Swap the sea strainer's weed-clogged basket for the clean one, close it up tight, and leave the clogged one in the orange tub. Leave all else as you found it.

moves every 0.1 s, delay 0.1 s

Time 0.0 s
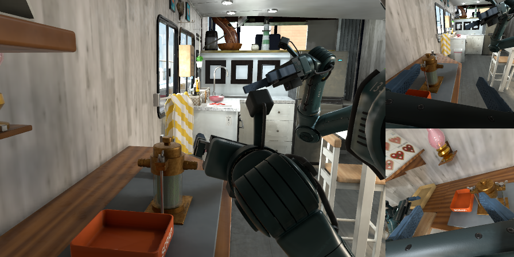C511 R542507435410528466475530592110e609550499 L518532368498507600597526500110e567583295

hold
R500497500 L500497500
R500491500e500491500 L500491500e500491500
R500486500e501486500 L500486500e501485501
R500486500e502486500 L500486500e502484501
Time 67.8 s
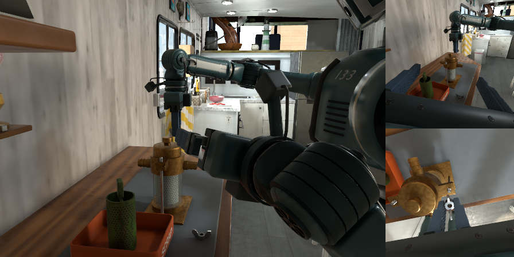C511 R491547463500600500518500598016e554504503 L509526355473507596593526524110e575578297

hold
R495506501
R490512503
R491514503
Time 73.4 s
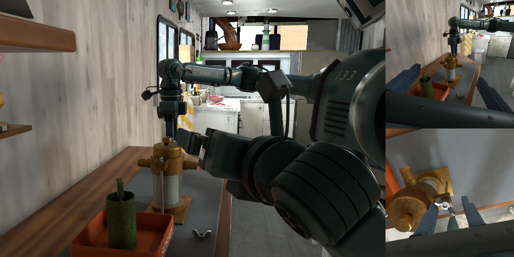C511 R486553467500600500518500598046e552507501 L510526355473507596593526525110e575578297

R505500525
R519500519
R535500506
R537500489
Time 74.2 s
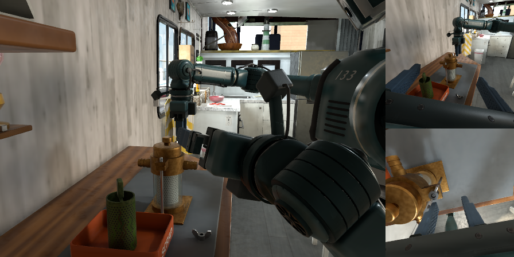C511 R494554468500600500519500598046e557508506 L510526355473507596593526524110e575578297

R488498497
R507497495
R509497497
hold
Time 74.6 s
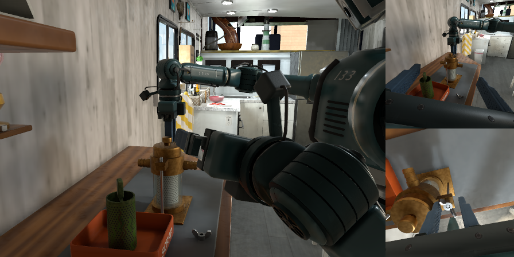C511 R487553466500600500518500598035e553507502 L509526355473507596593526525110e575578297

R500500500
hold
hold
hold
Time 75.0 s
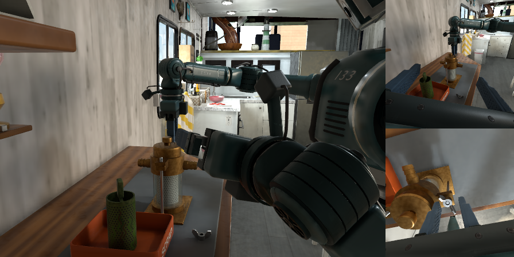C511 R488553465500600500518500598035e553507502 L509526355473507596593526524110e575578297

hold
R499506497500498500493
R499511495500497500465
R499509496
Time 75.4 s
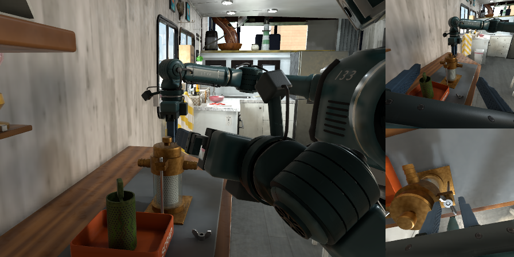C511 R488554465500600500516500599029e553507502 L510526355473507596593526524110e575578297

hold
R500500499499499500500
R500500499499503500500
R500500499500520500500
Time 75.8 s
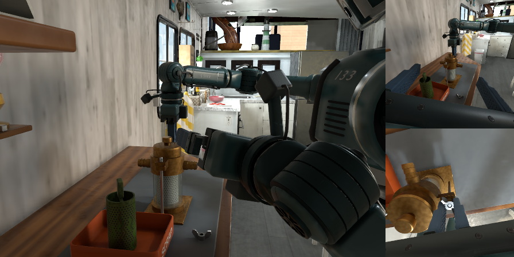C511 R488556464500600500515500599015e552508502 L510526355473507596593526524110e575578297

R500500499500538500500
R500500499501546500500
R500500499501549500500e501495500
R500500500501548500500
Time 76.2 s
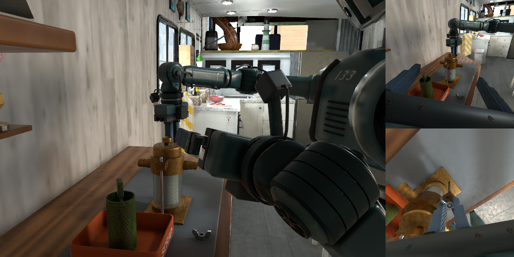C511 R488556464500600500564500577015e552508502 L510526355473507596593526524110e575578297

R500500500501549500500
R500500500501550500500
R500500500501548500500
R500500500501541500500
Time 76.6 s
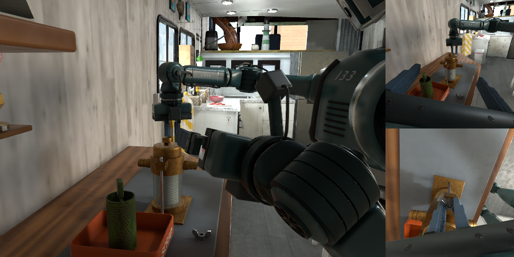C511 R488556464500600500598500518016e553507502 L510526355473507596593526524110e575578297

R500500499501533500500
R500500499501520500500
hold
hold
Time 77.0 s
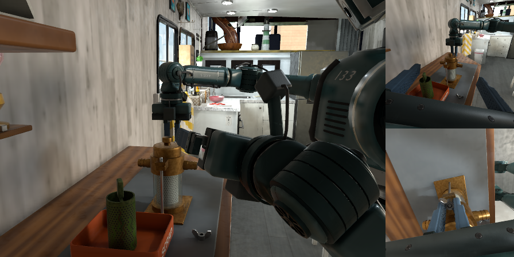C511 R488556464500600500598500483016e553507502 L510526355473507596593526524110e575578297

R500500499500500500500
hold
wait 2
R500500500500500500500
hold
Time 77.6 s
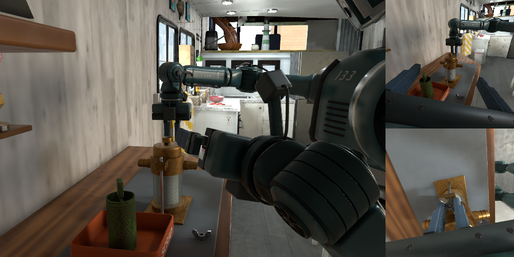C511 R488556464499600500599500484016e553507502 L510526355473507596593526524110e575578297

hold
hold
R500500500500501500510
R500500500500501500508
hold
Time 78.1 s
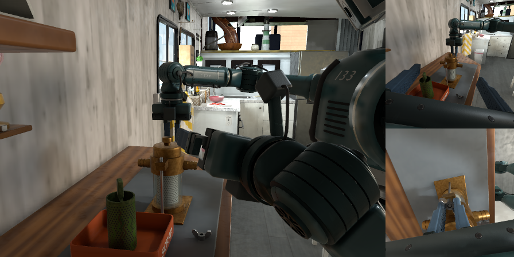C511 R488556464499600500599501484021e553507502 L510526355473507596593526524110e575578297

R500491500500503499500
R500478500500504499500
R502471496501498500500
R507474492500489500503
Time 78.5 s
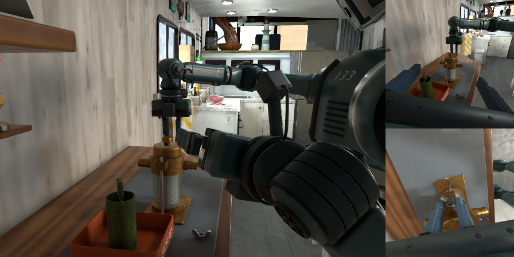C511 R488551464500600500598500480024e553505501 L509526355473507596593526524110e575578297

R515483485500483500500
R522493478500482500500
R526500472500482500500
R526502471500482499505
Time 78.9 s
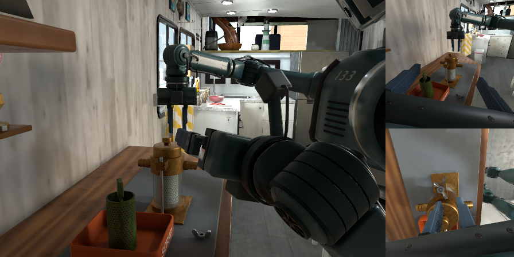C511 R494544458500600500600500501027e553502502 L510526355473507596593526524110e575578297

R523504470500481499500
R520505469500481500500
R516507467499482500500
R512509467499483499500
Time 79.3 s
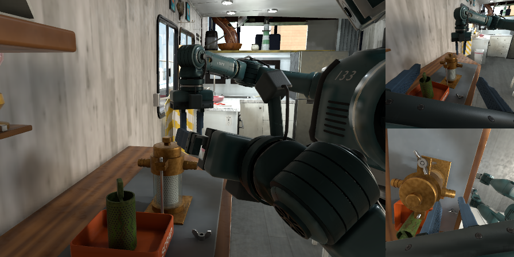C511 R503545445500600501596500528032e552502500 L510526355473507596593526524110e575578297

R509512466500482499500
R505513465500482500500
R503515464500482500500
R501516466499482500500
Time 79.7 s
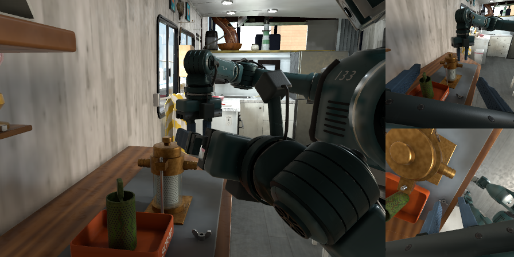C511 R507550430500600500585500552032e546504493 L510526355473507596593526524110e575578297

R501518468499482500500
R501520471500482500500
R501523476500482500500
R500526480499482500500
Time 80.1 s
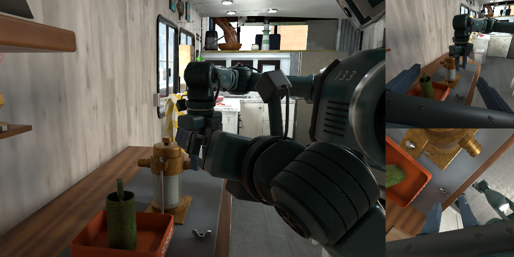C511 R507558416500600500568500573032e540508483 L510526355473507596593526524110e575578297

R501530485499482500500
R500532489500483500500
R501533493500483500500
R501534497499483500500
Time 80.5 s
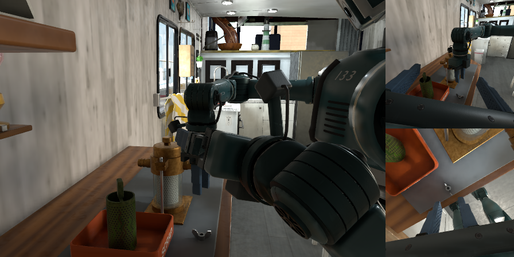C511 R507570409500600500547500588032e538514477 L510526355473507596593526524110e575578297

R500532499499485500500
R500528500500487500500
R500522500500490500500
R500517500500492501500
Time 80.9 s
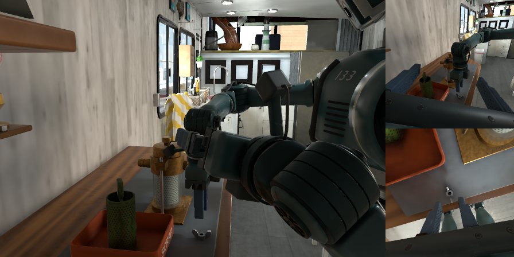C511 R507584409501600500526500597032e538521476 L510526355473507596593526524110e575578297

R500511500500495501500
hold
hold
R500501500500500500496
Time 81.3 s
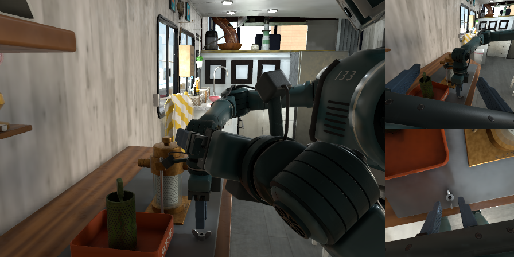C511 R507588408500600500518500598032e538524476 L510526355473507596593526524110e575578297

R500508500
R500516500500500500497
R500518500
R499515500
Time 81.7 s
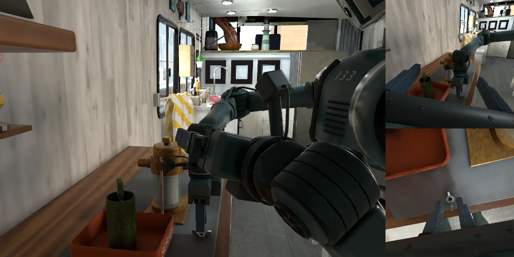C511 R507592408500600500518500598026e538525475 L510526355473507596593526524110e575578297

R500512499
R500509500
R500505500
R500502500
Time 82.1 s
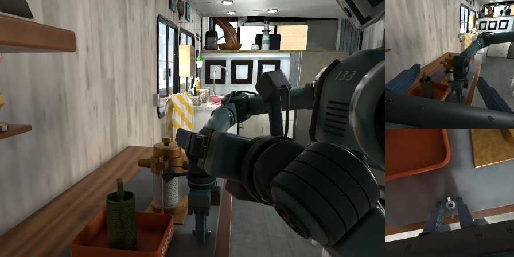C511 R507597408500600500518500598026e538528475 L510526355473507596593526524110e575578297

hold
R500500500500500500473
hold
hold
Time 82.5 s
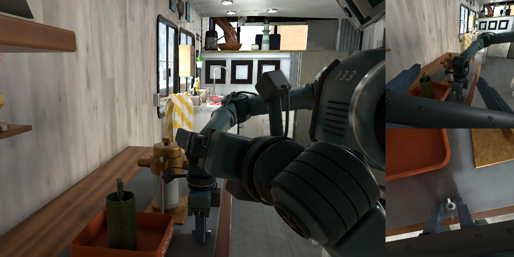C511 R507598408500600500518500598021e538529475 L510526355473507596593526524110e575578297

hold
hold
hold
R500490500
R500477500
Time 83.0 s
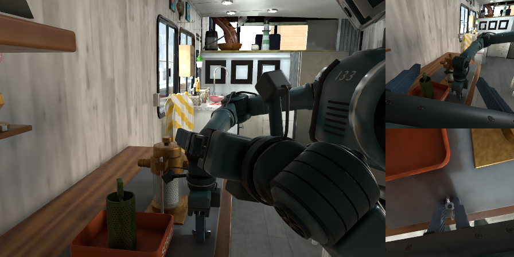C511 R507598408500600500518500598016e538529475 L510526355473507596593526524110e575578297

R500464500
R500455500
R499449501
R499448501500500499500
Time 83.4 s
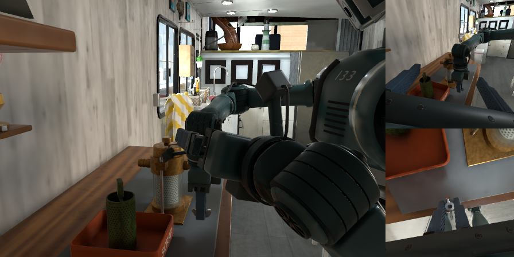C511 R507581408499600500518500598016e538521476 L510526355473507596593526524110e575578297

R499447501
R497447502
R490450509
R483456516
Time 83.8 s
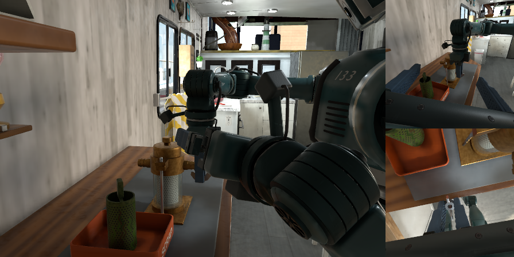C511 R506558409500600500518500598016e538510477 L510526355473507596593526524110e575578297

R474467525
R468481530
R466492532
R470499528
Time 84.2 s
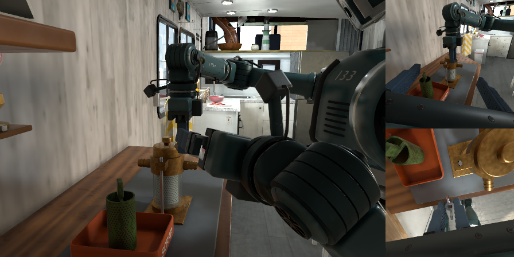C511 R495546421500600499518500598016e539503479 L510526355473507596593526525110e575578297

R476502523
R482503518
R490502510
hold
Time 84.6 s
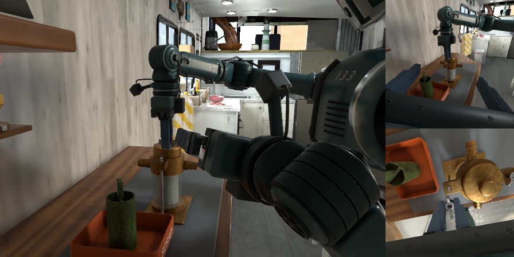C511 R486547430500600500518500598016e540503480 L510526355473507596593526525110e575578297

hold
hold
hold
R494506500
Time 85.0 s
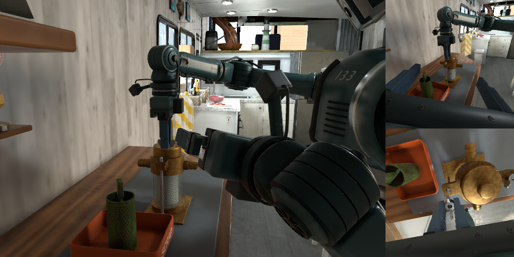C511 R485547430500600500518500598016e540504480 L510526355473507596593526524110e575578297

R489511501
R491513501
R495512500
R499510500
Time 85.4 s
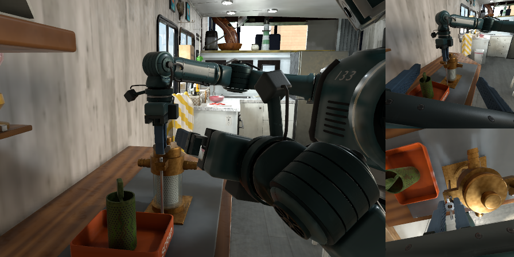C511 R482551431500600500518500598016e539505479 L509526355473507596593526524110e575578297

R500507500
R500505500
R500507500
hold
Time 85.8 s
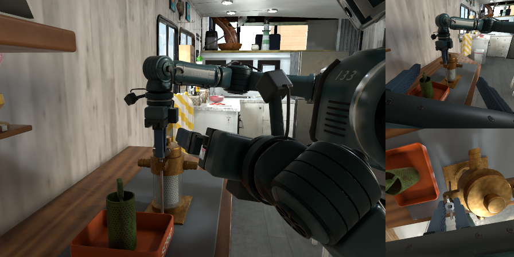C511 R482553431499600500518500598016e539507479 L510526355473507596593526524110e575578297

hold
R500503500
R500499500
R499498501
hold
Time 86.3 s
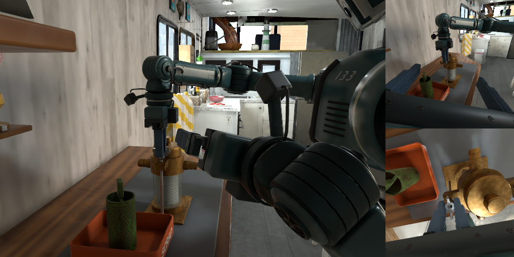C511 R482553431500600500518500598016e539506479 L509526355473507596593526524110e575578297

R500501500
R500504500
R500505500
R500505500
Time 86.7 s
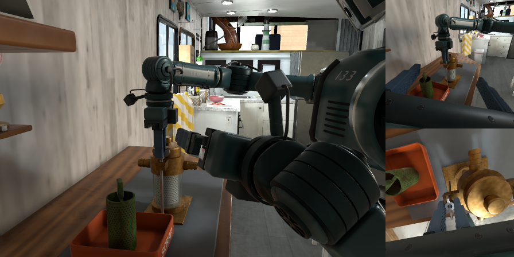C511 R482554431500600500518500598016e539507479 L510526355473507596593526524110e575578297

hold
hold
hold
hold
R500501500500500500510
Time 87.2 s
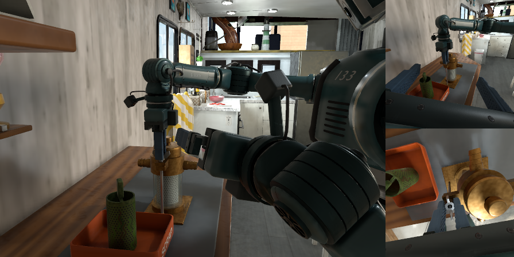C511 R482554431500600500518500598016e539507479 L510526355473507596593526524110e575578297

R500501500500500500507
hold
hold
R501497500500500500503
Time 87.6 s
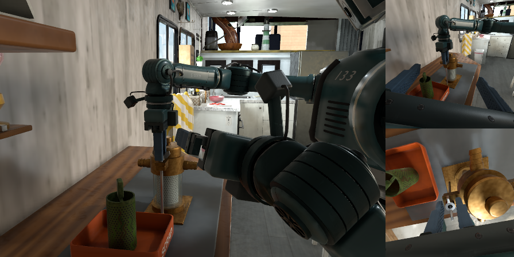C511 R482555431500600500518500598023e539507479 L510526355473507596593526524110e575578297

R503493499
R507493497500500500511
R513496494
R514499487500500500510
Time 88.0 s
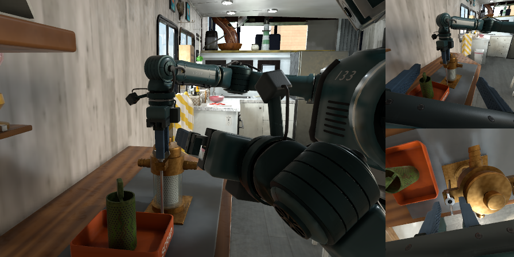C511 R484553430500600500518500598036e539506480 L510526355473507596593526524110e575578297

R510500477
R502501471
R492501474
R478500483
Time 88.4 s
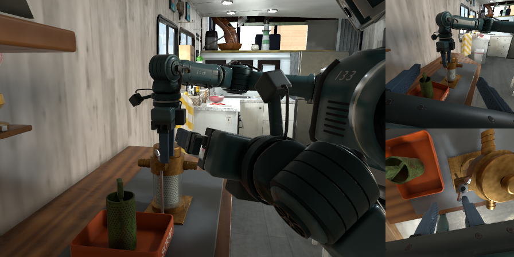C511 R486553421500600500518500598046e538506476 L510526355473507596593526524110e575578297

R463500498
R466501515
R487501531
R513501531
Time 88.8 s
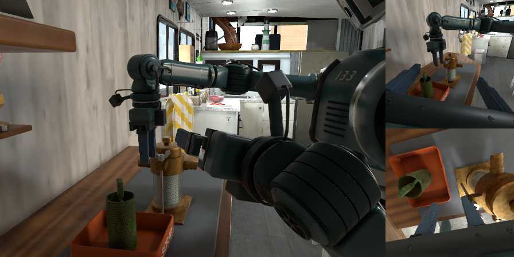C511 R474553422500600500518500598045e535506465 L509526355473507596593526525110e575578297

R535500516
R537500496
R526501481
R508500475
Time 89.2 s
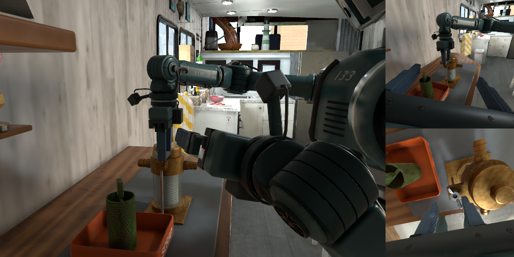C511 R486553426499600500518500598045e539506479 L510526355473507596593526524110e575578297

R493500475
R478500484
R463500497
R467501515
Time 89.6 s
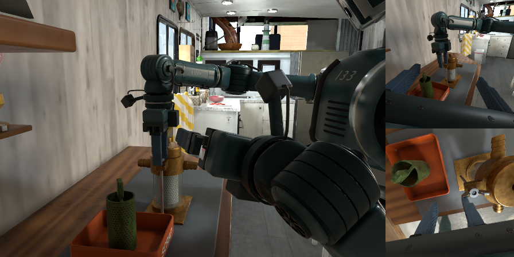C511 R481553419500600500518500598046e536506470 L510526355473507596593526524110e575578297

R487501531
R513501531
R535501516
R537501496
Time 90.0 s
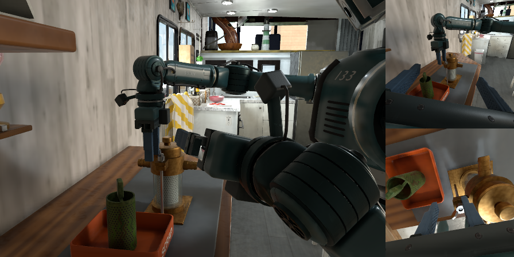C511 R478553428499600499518501598045e536506472 L509526355473507596593526524110e575578297

R526500481
R509499475
R494500475
R478500484
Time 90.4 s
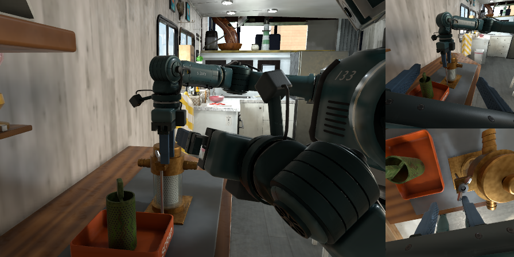C511 R486553421500600500518500598046e538506476 L510526355473507596593526524110e575578297

R462500497
R466501515
R488501531
R514501531
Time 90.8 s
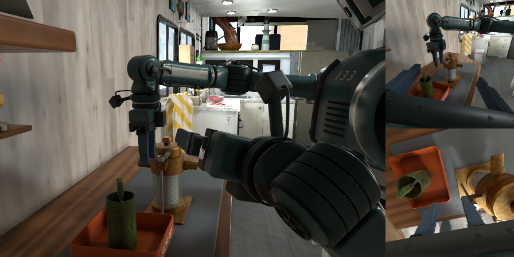C511 R474553422500600500518500598045e535506465 L509526355473507596593526525110e575578297

R535500516
R537500496
R525501481
R508500475
